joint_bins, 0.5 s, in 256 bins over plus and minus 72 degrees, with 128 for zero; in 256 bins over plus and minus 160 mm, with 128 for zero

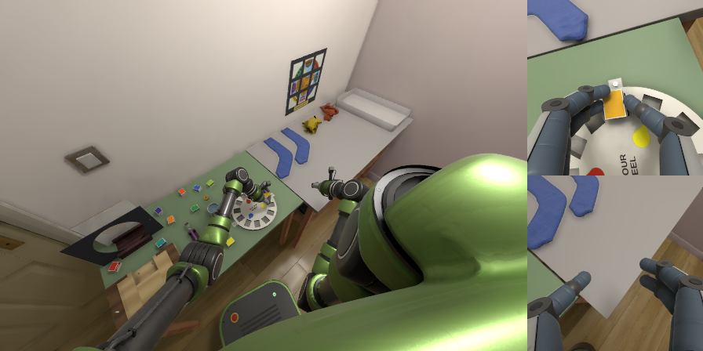R joints 54 -11 130 44 -94 61, 401 -500 942, 52 -48 -71, -51 -84 19, 60, tips 0 -39 145, 12 38 147, -12 38 147. L joints -36 34 55 41 -96 23, 527 -259 831, 20 -59 -79, -97 -3 -22, 18, tips 0 18 145, 12 -14 145, -12 -19 147. Torso joints 612. Base. Camera 101 -35 1610, 55 -26 -79, -43 -90 0

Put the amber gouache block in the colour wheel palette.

128 128 128 128 128 128 121 128 128 128 128 128 128 128 128 128 128 128 126 128 130 129 6 128 128 128 128 128 128 128 128 128 128 128 128 128
